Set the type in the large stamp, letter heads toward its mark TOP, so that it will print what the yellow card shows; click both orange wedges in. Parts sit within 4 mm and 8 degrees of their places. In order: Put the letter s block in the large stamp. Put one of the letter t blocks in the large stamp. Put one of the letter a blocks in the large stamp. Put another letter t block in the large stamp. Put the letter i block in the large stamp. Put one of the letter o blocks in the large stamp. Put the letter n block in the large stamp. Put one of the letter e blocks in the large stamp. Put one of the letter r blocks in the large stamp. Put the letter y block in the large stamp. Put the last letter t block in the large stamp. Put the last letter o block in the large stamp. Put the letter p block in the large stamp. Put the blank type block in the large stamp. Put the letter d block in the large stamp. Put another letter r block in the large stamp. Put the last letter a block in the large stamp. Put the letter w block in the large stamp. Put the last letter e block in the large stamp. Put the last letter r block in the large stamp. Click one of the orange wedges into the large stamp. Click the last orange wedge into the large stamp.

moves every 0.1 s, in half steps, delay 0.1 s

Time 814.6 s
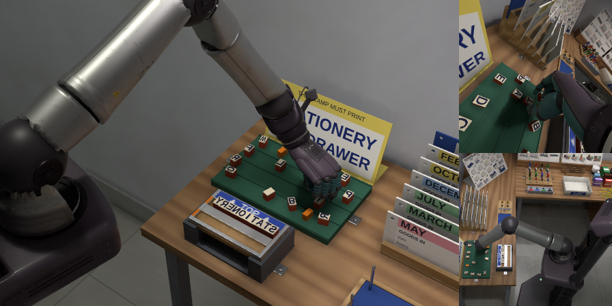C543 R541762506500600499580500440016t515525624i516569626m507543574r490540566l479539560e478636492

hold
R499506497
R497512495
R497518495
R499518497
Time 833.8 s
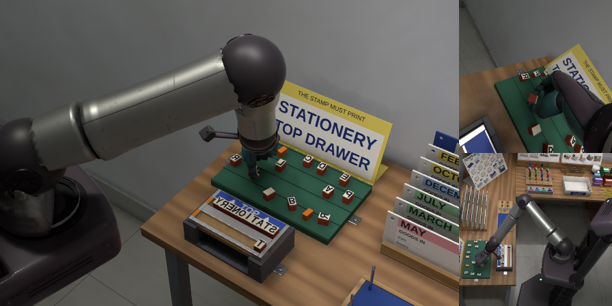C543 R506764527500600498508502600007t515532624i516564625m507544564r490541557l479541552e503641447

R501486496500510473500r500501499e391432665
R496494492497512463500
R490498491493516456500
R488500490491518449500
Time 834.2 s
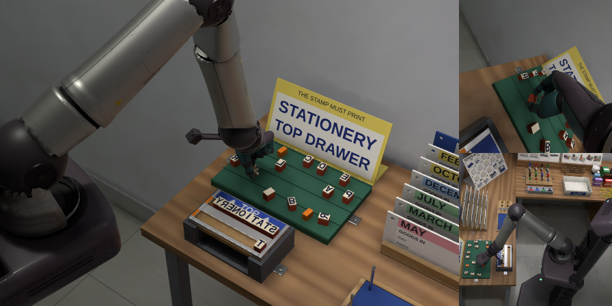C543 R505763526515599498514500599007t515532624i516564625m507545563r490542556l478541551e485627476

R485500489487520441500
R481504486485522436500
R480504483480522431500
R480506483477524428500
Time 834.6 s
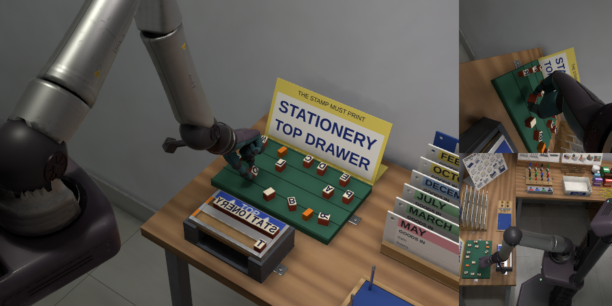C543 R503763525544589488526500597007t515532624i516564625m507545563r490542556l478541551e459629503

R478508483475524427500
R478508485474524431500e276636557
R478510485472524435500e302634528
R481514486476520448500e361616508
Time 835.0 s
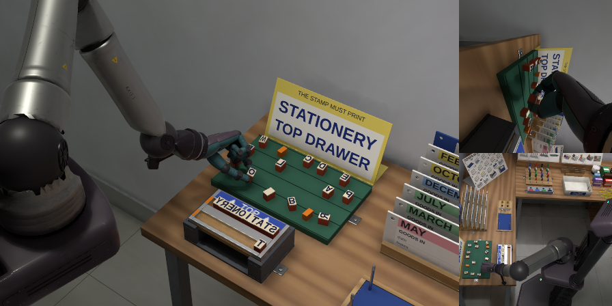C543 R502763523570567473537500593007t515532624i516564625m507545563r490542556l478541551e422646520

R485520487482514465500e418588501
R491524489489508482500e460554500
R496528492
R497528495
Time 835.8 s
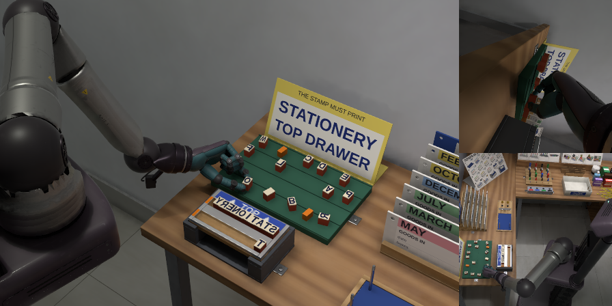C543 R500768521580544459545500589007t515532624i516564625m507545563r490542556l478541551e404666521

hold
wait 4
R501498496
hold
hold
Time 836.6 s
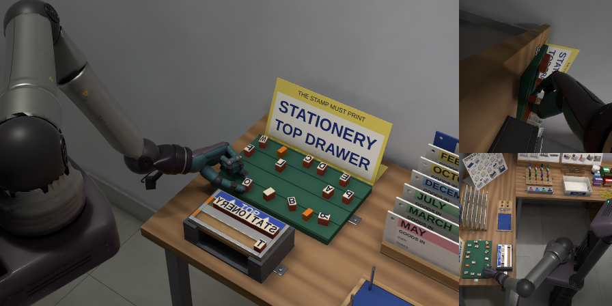C543 R500769521580544459545500589007t515532624i516564625m507545563r490542556l478541551e404667521

hold
Rr500501500
Rt501508498i501492498
Rt500499500i500501500r500499500
Rt500498500i500502500r500499500
Rt500496500i500504500
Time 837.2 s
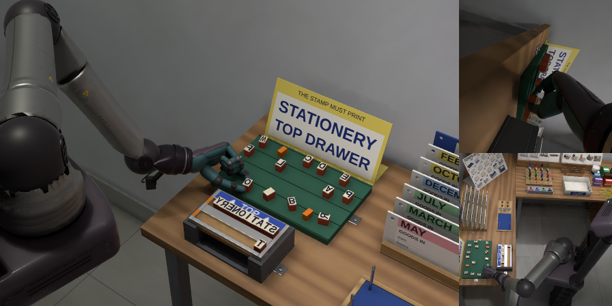C543 R500769520580544459545500589009t515531624i515565626m507545563r490542556l478541551e405667521

Rt500493500i500505500m500499503r500499502l500499501
Rm500499507r500499504l501497503
Ri500502500m500498507l500498505
Rt500499500m499500506r500500506
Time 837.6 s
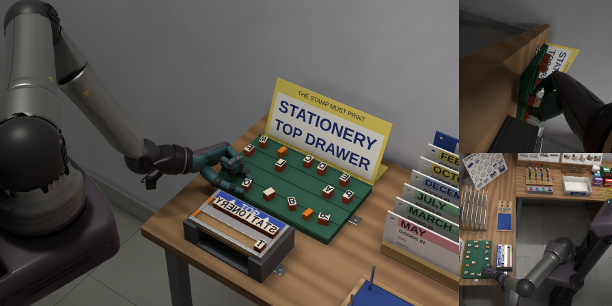C543 R500769520580544459545500589018t515524624i515570626m507543568r490540559l479539553e404667521

R501498496503500505500m499500505l500500503
R501496496507500513500m500500502r500500504
R506490495516500528500m500500502l501500502
R508486494525500548500r500500502
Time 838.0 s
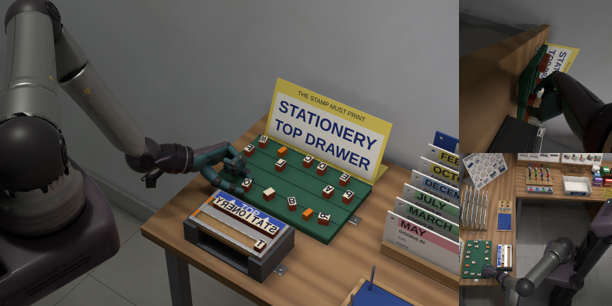C543 R500769520578548460545500589018t515524624i515570626m506543573r490540564l478539557e405665521

R511482491532500565500l500500502e649368486
R512482489535502574500e706348460
R512482489538502577500e742352424
R513482492540500578500e736376397
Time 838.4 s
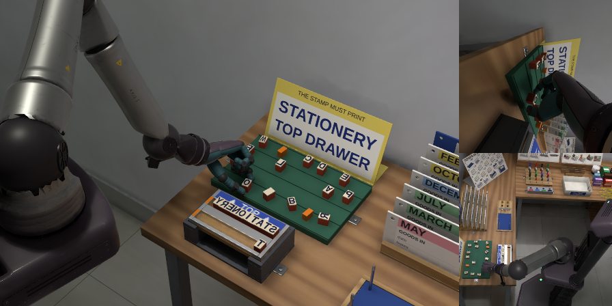C543 R501768520560573469545501589018t515524624i516570626m506543574r490540566l479539559e425648520

R513480492541500576500e720404375
R513482492540500573500e705432355
R513484492535500568500
R513488492526500550500
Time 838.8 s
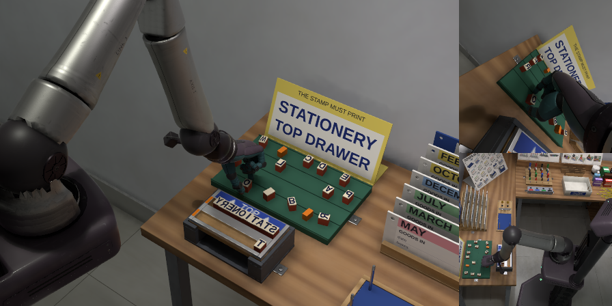C543 R501767520523596487546500589018t515524624i516570626m506543574r490540566l478539559e461630502

R512488495518500531500
R505494497510498516500
R500500500
hold
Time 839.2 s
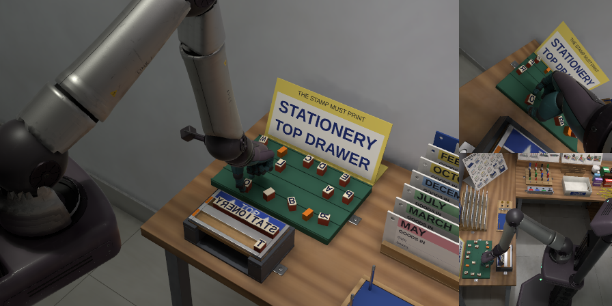C543 R502765519501600499545500589018t515524624i516570626m506543574r490540566l478539559e479627484

R498504499
hold
hold
hold
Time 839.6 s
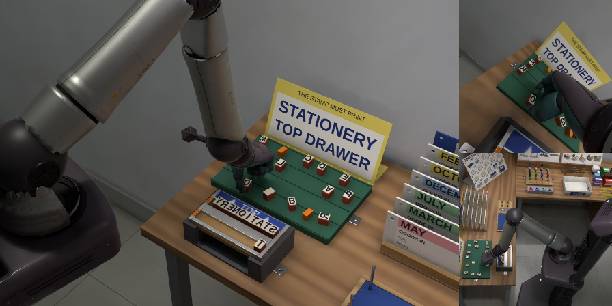C543 R502766520500600500545500589018t515524624i516570626m506543574r490540566l478539559e481628483

R499502497500502500500t500505500i499495500
R498504499
Rt500505500i500494500
Rt500504500i501494500
R499492497t500504500i501494500
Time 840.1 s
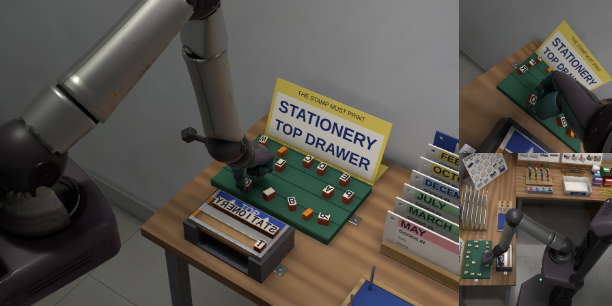C543 R502767520500600500546500589010t515529624i515565626m506543574r490540566l478539559e481628484

R499484497t500500499i500498500
R499468497t501506498i501492497r500500499l501500499
R499452496t501513496i502486495m500500497r500500497l501500497
R500438485t502518495i503483494
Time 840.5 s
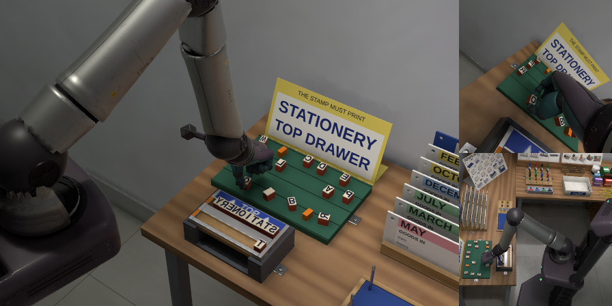C543 R502764520500600500546500589008t515529624i516562625m506543574r490540566l479539559e480627483

R500434466500502500500i502485495m500500497r500500497l501500497
R502436434500506500500m500500497r499500497l501500497
R504442401500510500500m500500497
R505456372500514500500m500500497r500500497l500500498
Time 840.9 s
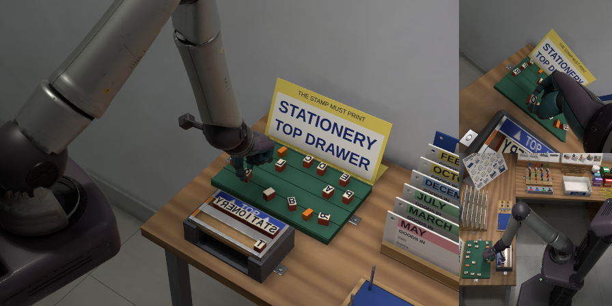C543 R502753513500600500547500588007t515530624i515562625m506543569r490540561l480539555e478617476

R506470355502514501500
R507484347499514502500m500500497r500501497l500501498
R507492347499514502500
R505498359499514502500
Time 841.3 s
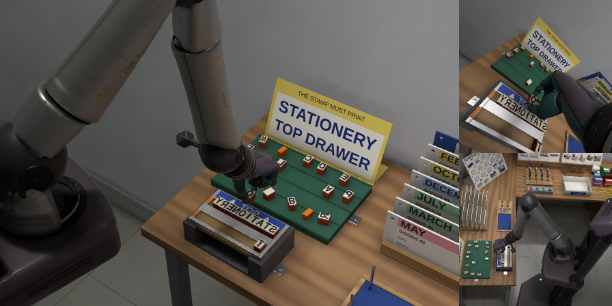C543 R504748490500600500554500584007t515530624i515562625m506543566r490541558l479540553e479610463

R503502379500512500500m500501498r500501498l500501499
R500504414500508500500
R499506449
R499508477500502500500m500501499r499501499l500501499
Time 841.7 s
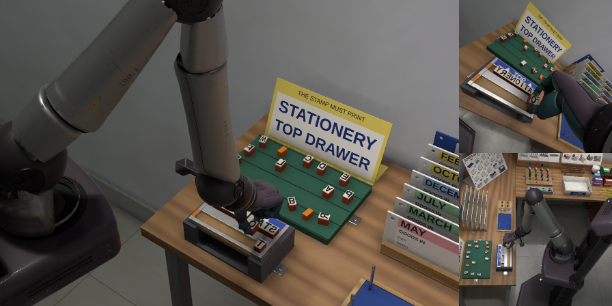C543 R504749472500600500560500580008t515530624i515562625m506544564r490542557l479541551e483610451

R499508491
hold
R499504497
hold
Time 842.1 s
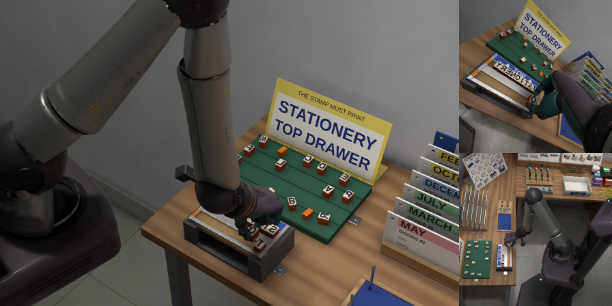C543 R504750470500600500560500580008t515530624i515562625m506545563r490542556l478542551e484611450

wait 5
R497498501
hold
hold
hold
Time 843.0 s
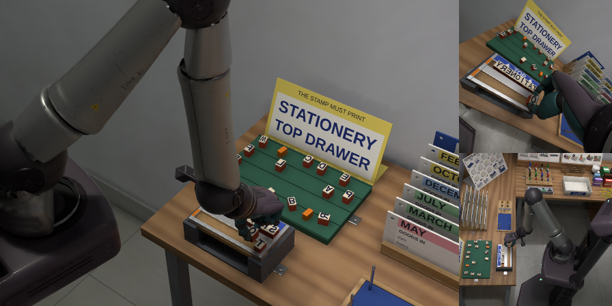C543 R504750470500600500560500580008t515530624i515562625m506545563r490542556l478542551e484611450

hold
R500504500500502500500
R500510500
R500518500
R501522498
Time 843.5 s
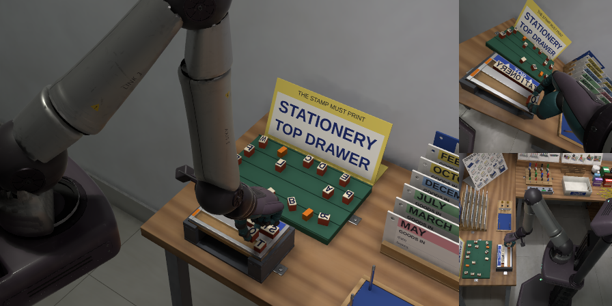C543 R504751470500600500561500580008t515530624i515562625m506545563r490542556l478542551e485612450

R499524497
R501522496
R501518496
R503514497
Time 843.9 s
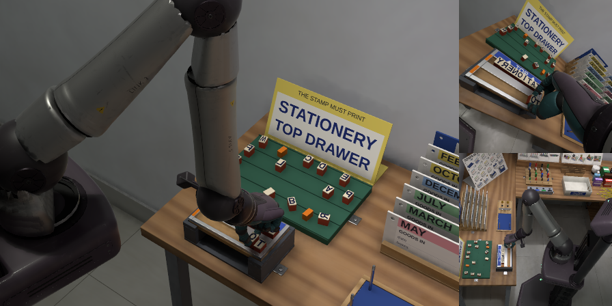C543 R504755470500600500561500579008t515530624i515562625m506545563r490542556l478542551e488616451

R501508496e505510510
Re501506509
hold
hold
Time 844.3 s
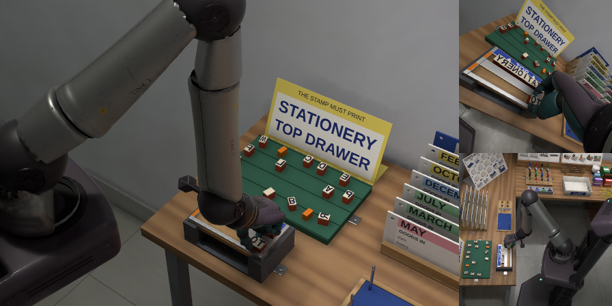C543 R505757470500600500561500579008t515530624i515562625m506545563r490542556l478542551e489618452

hold
Rt501513496i502488496
Rt500504499i500496499
Rt500499500i500501500
Rt500497500i500503500
Rt500495500i500505500
Rt500494500i500507500m500498503r500500503l500499503
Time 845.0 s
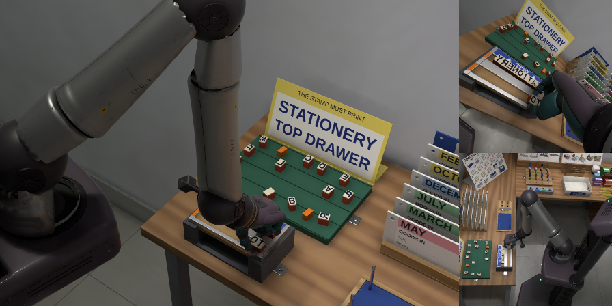C543 R505757470500600500561500579012t515528624i515565625m506545563r490542556l478542551e489618453

Rt500496500i500505500m500499503r500499504
Rt500499500i500502500m500498508r500498507l501498506
R498498499m500499507r500500504l501499503
R498490499m500500506r500500504
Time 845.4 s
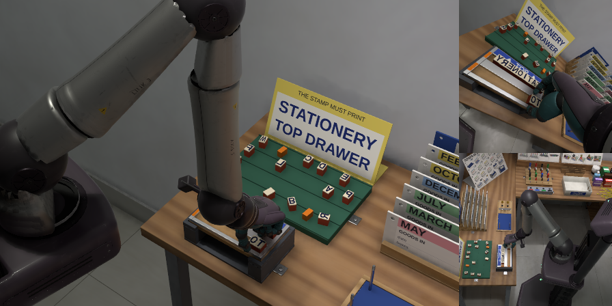C543 R505757470500600500561500579018t515523624i515570625m507543569r490541562l478540555e489618453

R498482499m500500502l500500502
R498472499m500501502r500500502
R500470500r500500502
R510472507l500500502
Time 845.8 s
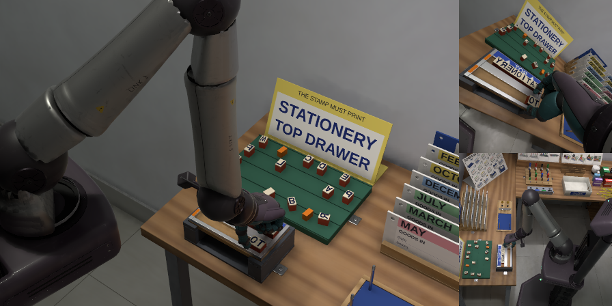C543 R505754470500600500561500579018t515524624i515570625m507543573r490541564l478539557e487616452

R526478519r500499501
R554486540l501500501
R579492561
R603496579
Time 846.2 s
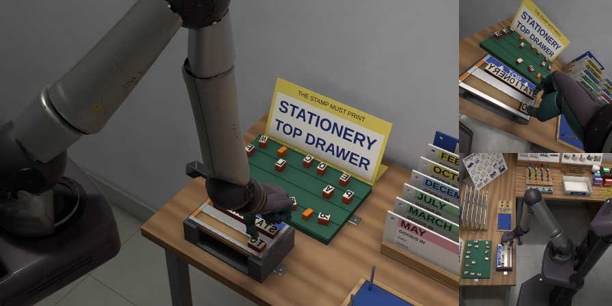C543 R510751474500600500561500579018t515524624i515570625m507544574r490540566l479539559e485612451

R616498589500502500500
R623498594
R625498596
R620504593
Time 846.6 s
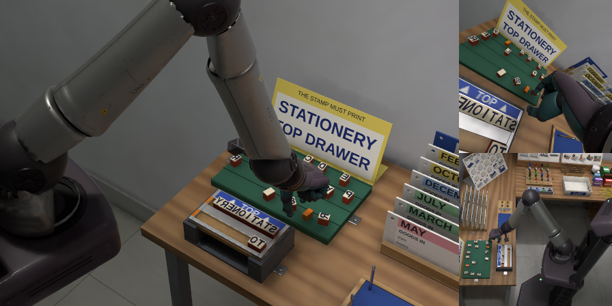C543 R529751488499600500561501579018t515524624i515570625m507544574r490540566l479539559e487615452

R615510587e547568492
R607528578e540576534
R598548573501502498500e530586577
R575554560501502498500e521580580
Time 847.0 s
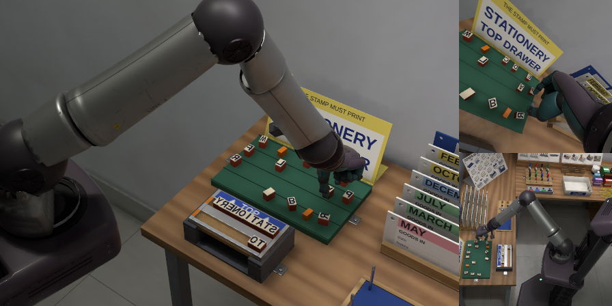C543 R548754503499600500561501579018t515524624i515570625m507544574r490540566l479539559e495626450

R550542541
R526526519
R509516505
R502512501
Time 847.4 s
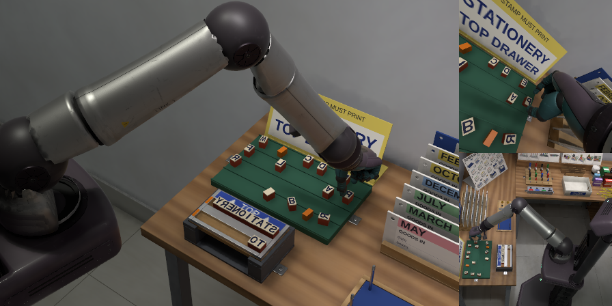C543 R557761509499600500562500578018t515524624i515570625m507544574r490540566l479539559e497636461

R500508500
R498506499
hold
hold
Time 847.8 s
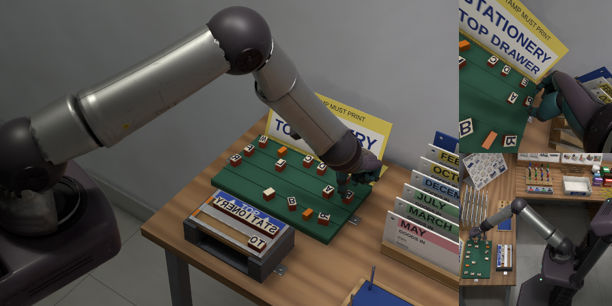C543 R557762509500600500562500578018t515524624i515570625m507544574r490540566l479539559e498638461

hold
hold
R496506499
R496514499
R497518497
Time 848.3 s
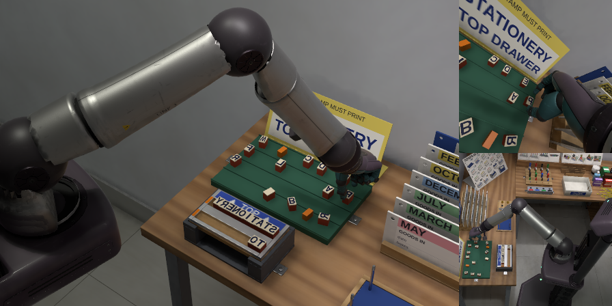C543 R557763509500600500562500579018t515524624i515570625m507544574r490540566l479539559e498638461

R499518497
R499512497
hold
hold
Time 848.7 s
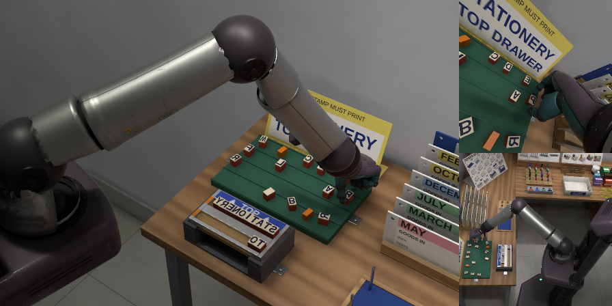C543 R557766509500600500562500578018t515524624i515570625m507544574r490540566l479539559e500641460

hold
R496502499t500505500i500495500
hold
Ri500495500
R498500499t500504500i500495500
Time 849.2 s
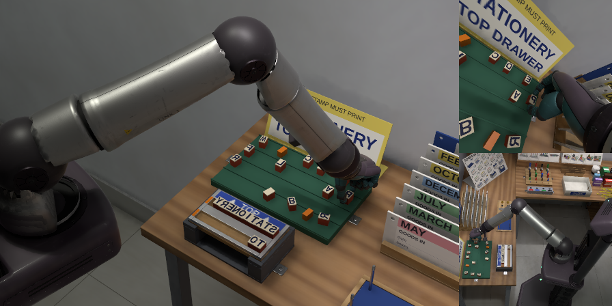C543 R556766509500600500562500578013t515527624i515566626m507544574r490540566l479539559e500641460

R498494499t500504500i500495500
R498484499t500501500i500499500
R498468499t500505499i501493498
R496452499t501512496i502487495m500500497r500500497l500500497
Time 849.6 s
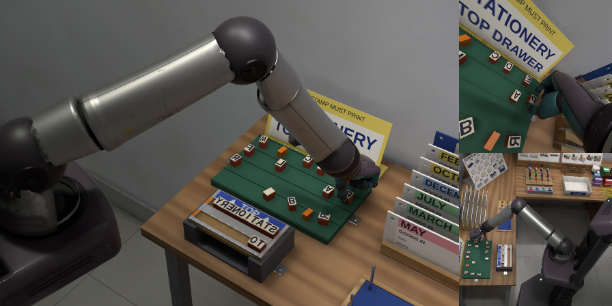C543 R556766509500600500562500578009t515529625i515564626m507544574r490540566l479539559e500641460

R486440491t502517495i503483494
R471434480m500500497r500500497e478436476
R440436458t501517495m500500497r500500497l501501498e482428431
R414442441500498500500i502484495m500500497l501501498e480424410
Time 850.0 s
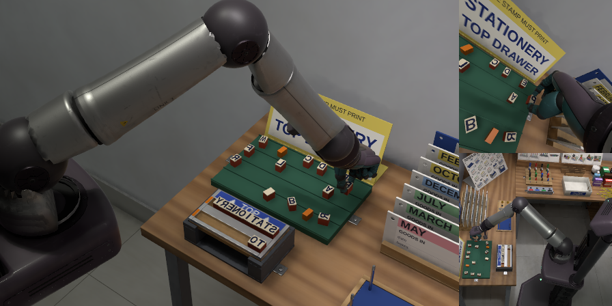C543 R555757508500600500562500578008t515530624i516562625m507544571r490540563l479539557e496633460

R394458431m500500497r500500497l501501498e468424444
R388472429t502517495m500500497r500501497l500500498e454428492
R383486427e450436524
R377492419500498500500m500500497r500501497l500500498e452446527
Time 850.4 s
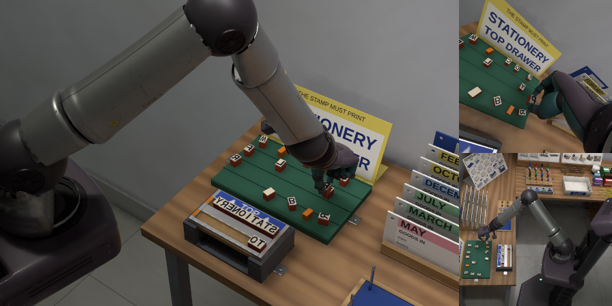C543 R540749498500600500561500579008t515530624i516562625m507544567r490540560l479541554e491620450

R371496411
R366498407m500500497r500501498l500501498
R369500410
R381502418
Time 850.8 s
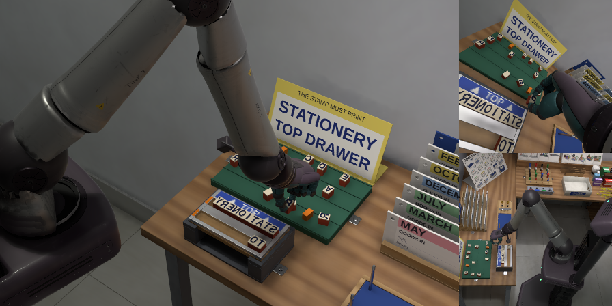C543 R519748485501600501561499580008t515530624i516562625m507544564r490541557l478541552e484612454

R405504436m500501499r500501499
R438506457499498502500
R466506476
R485506489
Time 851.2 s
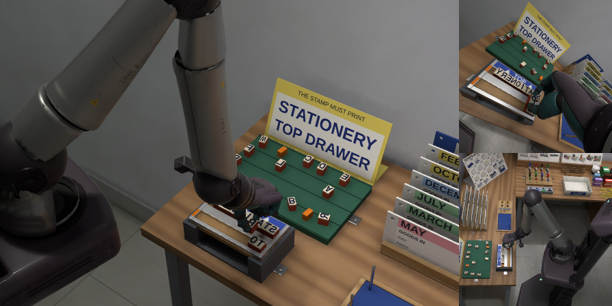C543 R503749474501600501561499580008t515530624i516562625m507545562r490542556l478541551e482610454

R493506496
R496506499
hold
hold
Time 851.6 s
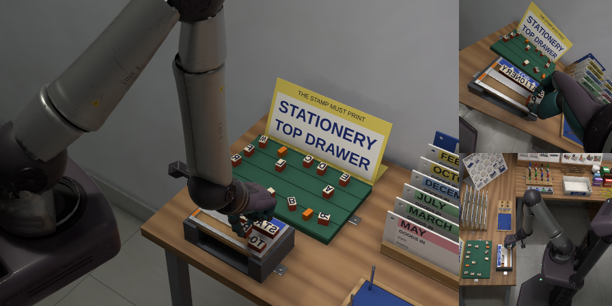C543 R501750472500600500560500580008t515530624i516562625m507545562r490543556l478541551e483611453

hold
R501502498500504500500
R503506499498508499500
R503514499
R501522498
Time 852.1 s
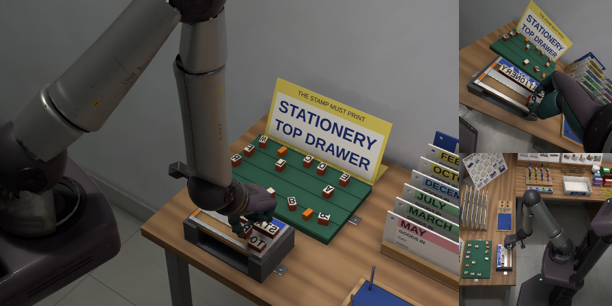C543 R501751472500600500561500579008t515530624i516562625m507545562r490543556l478541551e484612454

R501524498
R501524496
R501518496
R501512496t503517494
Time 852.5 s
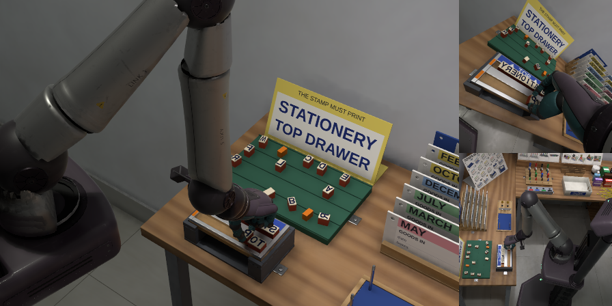C543 R501755472500600499563501578008t515530624i516562625m507545562r490543556l478541551e486615456

R501506496
hold
hold
hold
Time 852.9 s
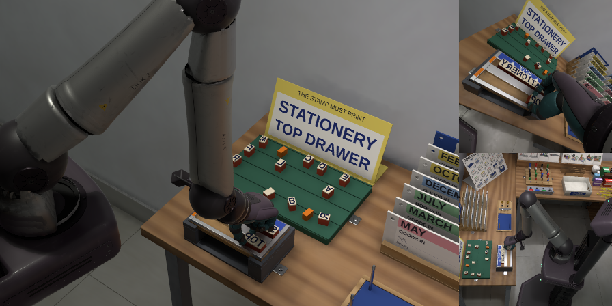C543 R502756472500600499563501578008t516531624i516562626m507545562r490543556l478541551e488617456

hold
Rt501508498i501492498
Rt499500500i500499500
Rt500498500i500502500
Rt500496500i500504500
Rt500494500i500507500m500500502r500499502l500499501
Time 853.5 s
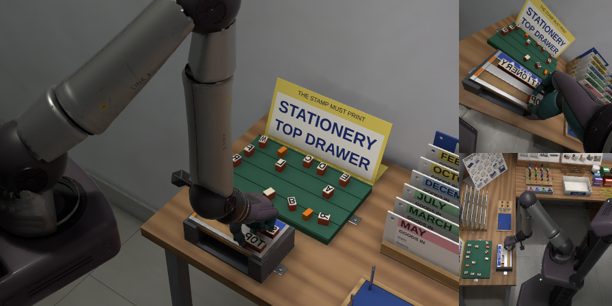C543 R502756472500600499563501578010t516529624i516564626m507545562r490543556l478541551e488617456

Rm500499506r500498506l501497503
Rt500498500r500499505l501498505
Rm499500506r500499503
R498496499i500500499m499500506r500500502l500500502
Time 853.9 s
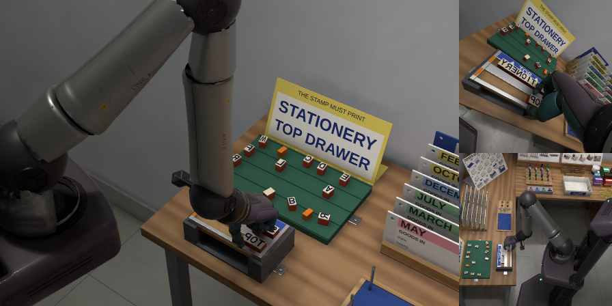C543 R502756472500600499563501578018t515524624i516570626m507544567r490541560l479539554e488617456

R498488499r500500502l500500502
R498478499t499500500m500499503r500500502
R498472499m500500502r500500502l500500502
R501472504502502501500r500500502
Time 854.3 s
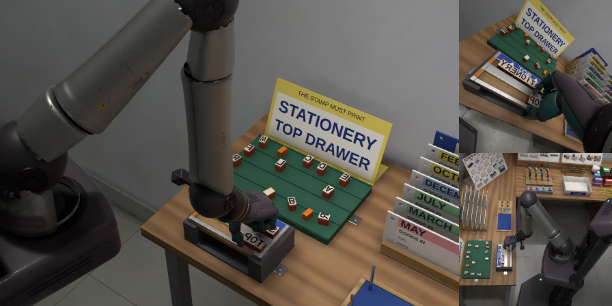C543 R502755472500600499563501578018t516524624i516570625m506544573r490541563l479539557e487616456

R503476516r500500502l500500502
R511482537500506500500
R519488565500512500500r500500501
R525494592500516500500
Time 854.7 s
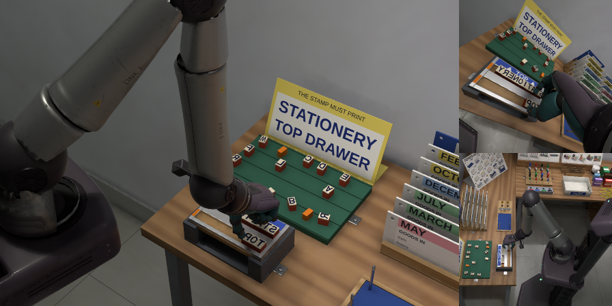C543 R503751474500600500564500577018t515524624i516571625m506544574r490541565l478539559e483612455

R531496613501520498500
R533506622501522498500
R534520624501522498500
R531538619500522500500
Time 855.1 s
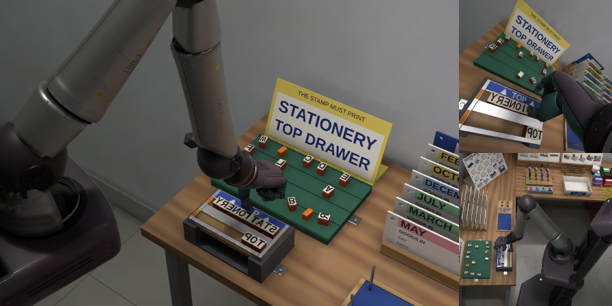C543 R508751491500600500571500570018t515524624i516571625m506544574r490541566l478539559e478612467

R529552608500520500500
R522550583501514498500
R513538552501510498500
R507522525
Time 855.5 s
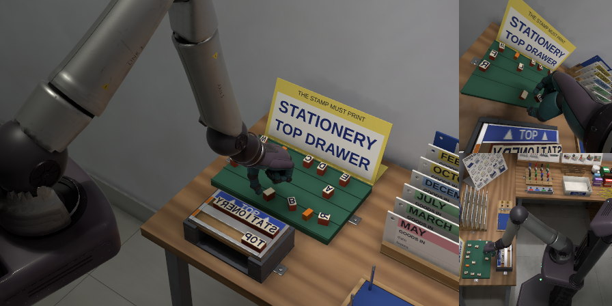C543 R513758509499600500579501562018t515524624i516571625m506544574r490541566l478539559e475620483

R503514509
R501512503
R501510498
R499506497
